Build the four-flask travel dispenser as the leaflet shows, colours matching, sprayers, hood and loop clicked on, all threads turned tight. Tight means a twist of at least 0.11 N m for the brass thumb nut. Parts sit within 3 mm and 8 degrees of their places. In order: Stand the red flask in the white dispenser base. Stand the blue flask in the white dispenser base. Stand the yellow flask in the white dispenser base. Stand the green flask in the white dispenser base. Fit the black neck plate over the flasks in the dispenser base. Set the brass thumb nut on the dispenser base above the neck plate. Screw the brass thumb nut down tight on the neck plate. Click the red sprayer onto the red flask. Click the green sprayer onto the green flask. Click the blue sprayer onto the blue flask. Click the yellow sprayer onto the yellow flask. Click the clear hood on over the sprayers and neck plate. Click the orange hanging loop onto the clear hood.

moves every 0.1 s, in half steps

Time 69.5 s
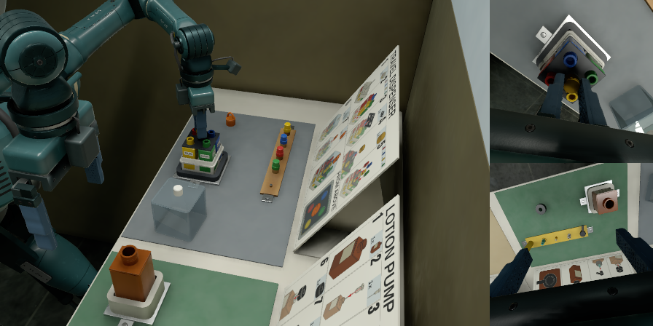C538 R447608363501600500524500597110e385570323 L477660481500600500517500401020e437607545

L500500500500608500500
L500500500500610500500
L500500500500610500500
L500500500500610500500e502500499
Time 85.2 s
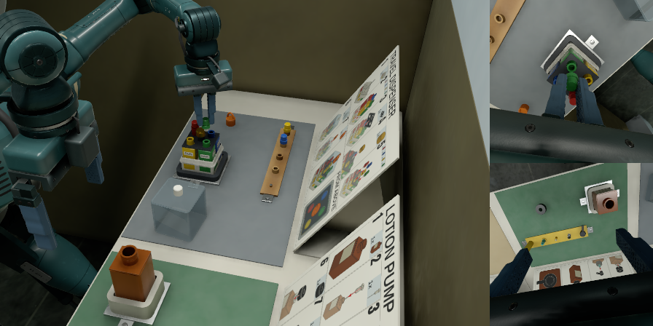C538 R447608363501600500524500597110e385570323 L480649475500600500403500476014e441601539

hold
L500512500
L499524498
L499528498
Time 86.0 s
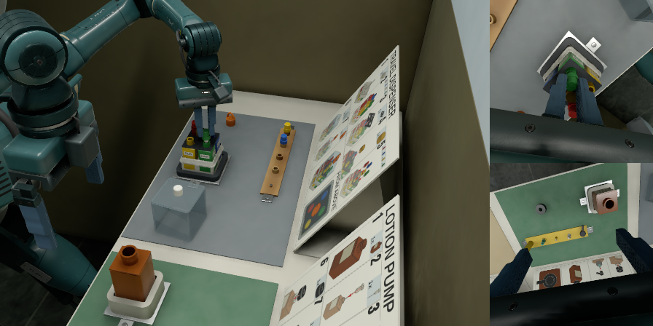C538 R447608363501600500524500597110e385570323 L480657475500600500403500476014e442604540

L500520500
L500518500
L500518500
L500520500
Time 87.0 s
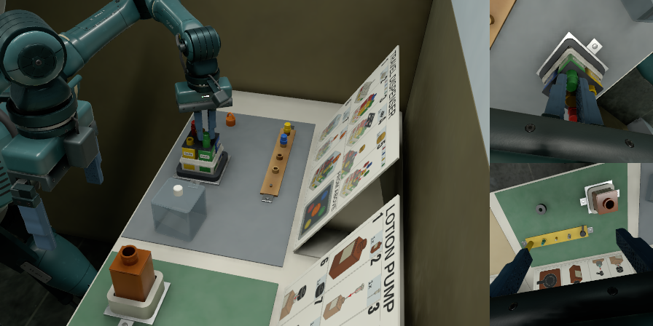C538 R446608363501600500524500597110e385570323 L480659475500600500403500475014e442605540

L500500500500500500508
hold
L500498500
L500494500500500500505
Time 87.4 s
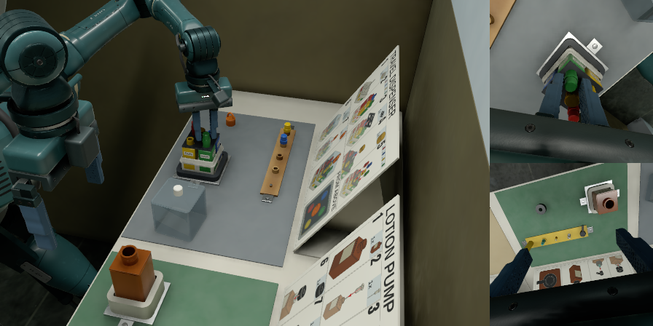C538 R447608363501600500524500597110e385570323 L480659475500600500403500475022e442604540

L501474502500502500500
L507454505500506500500
L531458518500518500500
L558478532500530500500
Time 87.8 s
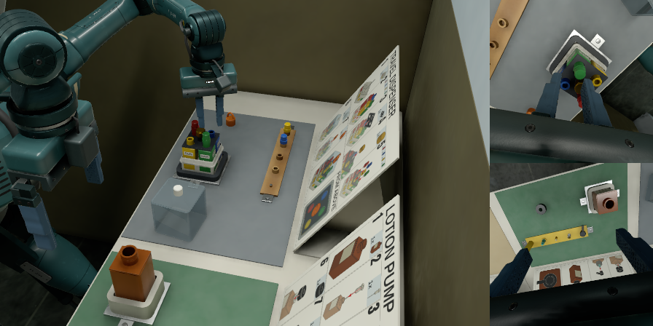C538 R446608363501600500524500597110e385570323 L484651477501600499401501484027e442603540

L568506537501538502500
L565524537501540502500
L558532535500540500500
L555530532499540498500
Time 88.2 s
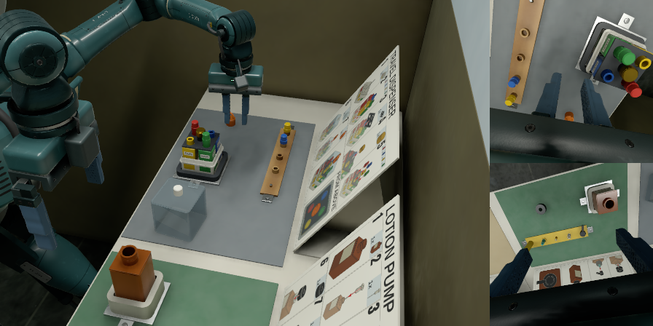C538 R447608363501600500524500597110e385570323 L498656485500600499401500514027e444605538

L554530530500540500500
L554528530502540499500e515506487
L555530532502538499500e514504486
L557530534499540498500
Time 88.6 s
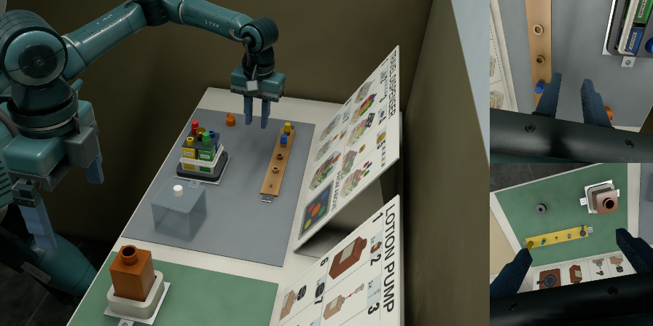C538 R447608363501600500524500597110e385570323 L509662492500600500409500541027e448607536

L562534534499540498500
L565534537502538499500
L561532535502532499500
L551528530500522500500
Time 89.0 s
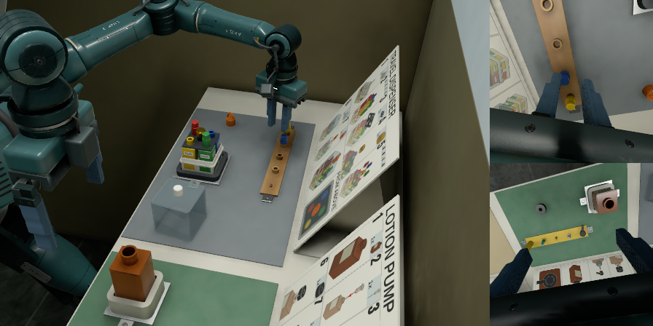C538 R447608363501600500524500597110e385570324 L522669499500600500422500563027e453611531

L530516517500512500500
hold
hold
hold
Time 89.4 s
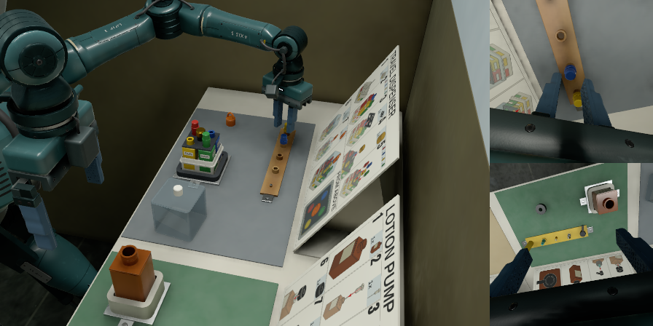C538 R447608363501600500524500597110e385570324 L525670501500600500425500566027e455612528

L502520499
L503536500
L503540500
L500528500499500498500
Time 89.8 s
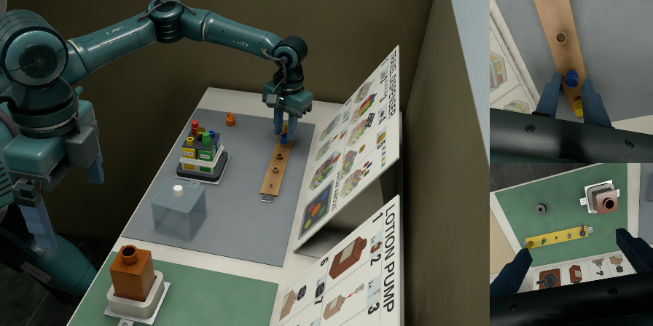C538 R447608363501600500524500597110e385570324 L525677501500600500424500566027e456614528

L499516498
hold
hold
L500500500500500500480
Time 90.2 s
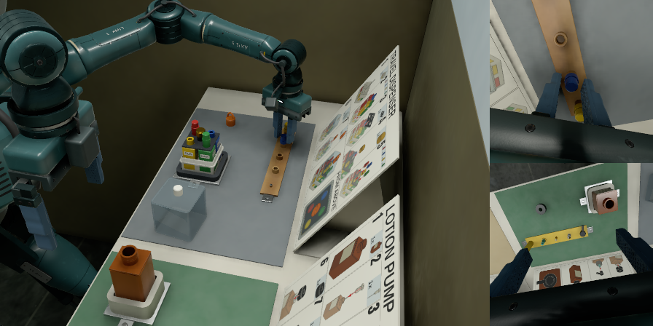C538 R447608363501600500524500597110e385570324 L525678501500600499424501566026e456615529

hold
hold
hold
L500496500
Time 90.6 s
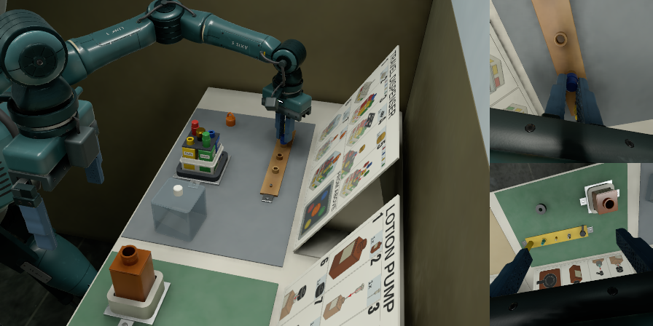C538 R447608363501600500524500597110e385570324 L525678501500600499424501566014e456615529

L500476500
L493454498
L468438487
L442436478e464466532
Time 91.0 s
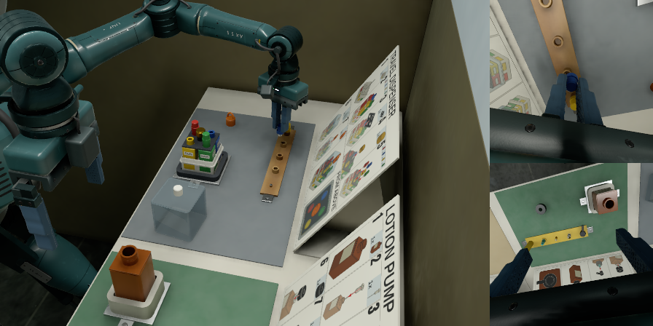C538 R447608363501600500524500597110e385570324 L521668499501600499425501566014e454612531

L420442470e460472539
L409454466
L405460464
L407460463
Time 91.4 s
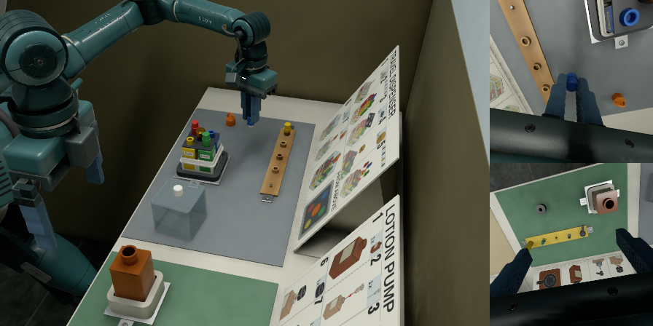C538 R447608363501600500524500597110e385570323 L502658492501600499425501566014e445608539

L405460462
L408462465
L422468472
L444476479501500502500
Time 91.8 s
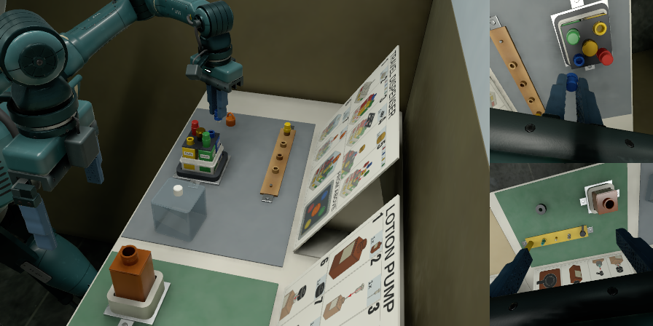C538 R447608363501600500524500597110e385570323 L485650485501600499425501566014e439608544

L468488487e494488499
hold
hold
hold
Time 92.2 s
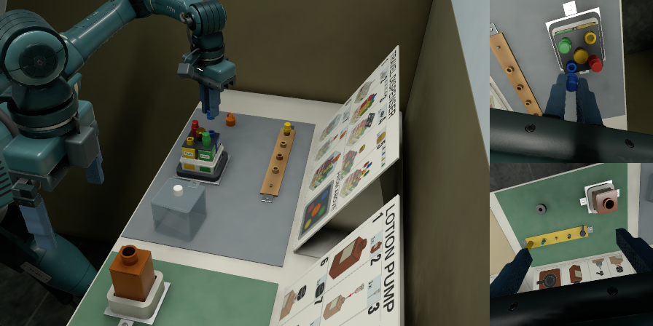C538 R447608363501600500524500597110e385570323 L482649484500600500425500566014e438606544

L499514498
L499526498498498501500
L498528501
L498524501
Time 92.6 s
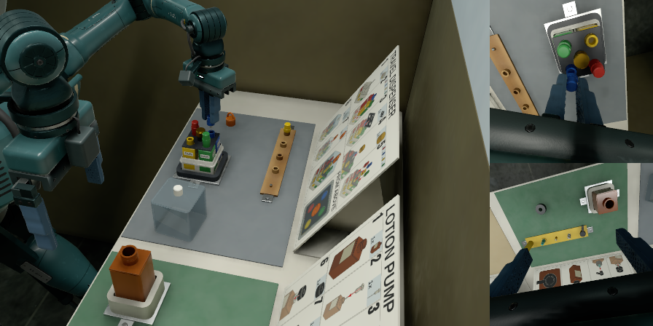C538 R447608363501600500524500597110e385570323 L482654484500600499424500565014e438608544

L500522500
L500518500
L500518500
L500520500
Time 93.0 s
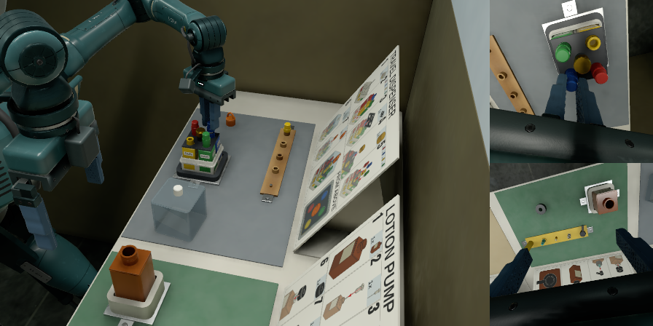C538 R447608363501600500524500597110e385570323 L482658484500600499424500565014e438609545

L500520500
L500518500
L500520500
hold
hold
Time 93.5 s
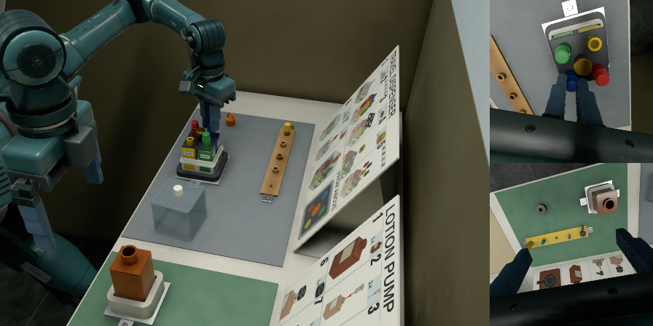C538 R446608363501600500524500597110e385570323 L482659484500600500424500565014e438610545

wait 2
L499508498
L499502498498500501510
L499500498498502501508
hold
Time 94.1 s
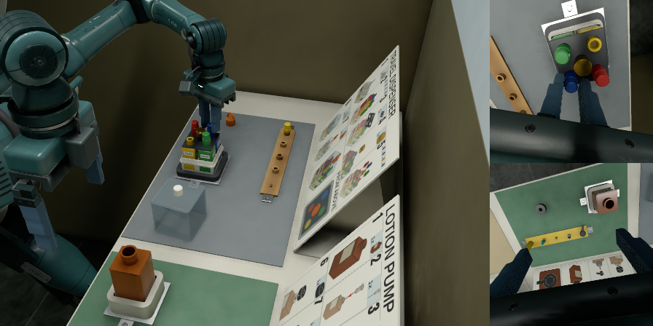C538 R447608363501600500524500597110e385570323 L482659484500600499424500565022e438610545

L500498500500500500500
L501496502500498500505
L501478502
L505460503
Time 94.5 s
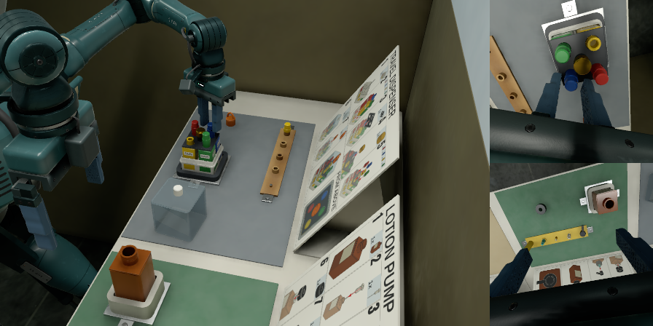C538 R447608363501600500524500597110e385570324 L482657484500600499424500565027e438609545

L528464518
L556484536
L575510547e511496491
L578530550
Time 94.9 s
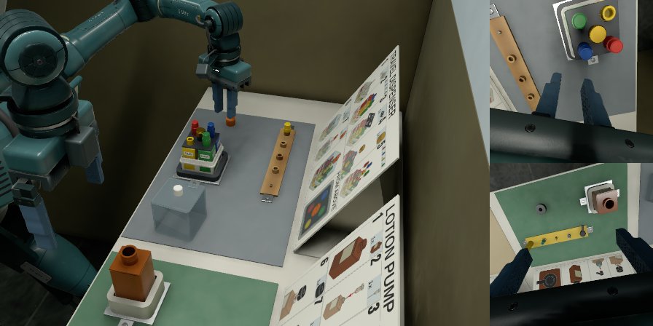C538 R447608363501600500524500597110e385570323 L492653490499600499424500565027e440608543

L579536551
L580540553
L582540551
L582540551
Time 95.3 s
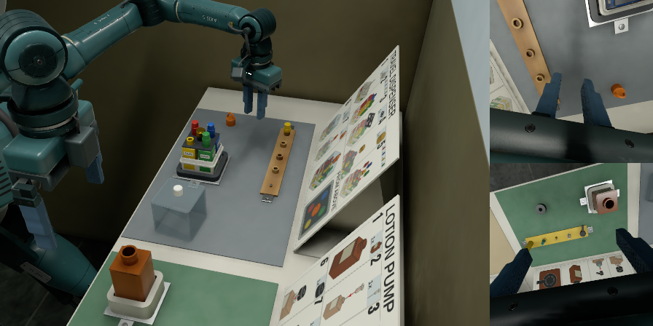C538 R447608363501600500524500597110e385570323 L509661501499600499424500565027e445610540

L581538550
L578538550
L563532541
L547524531
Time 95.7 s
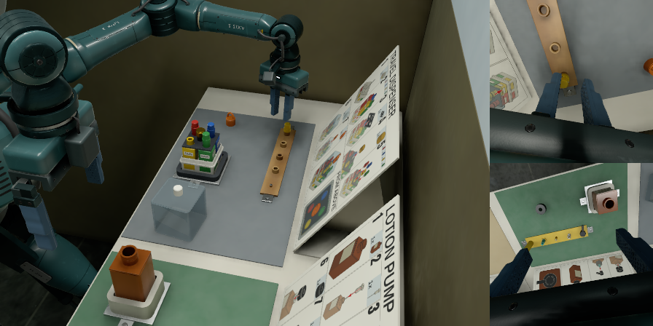C538 R447608363501600500524500597110e385570323 L525669511499600499424500565027e453613532

L526512515
hold
hold
L500500500502500499500
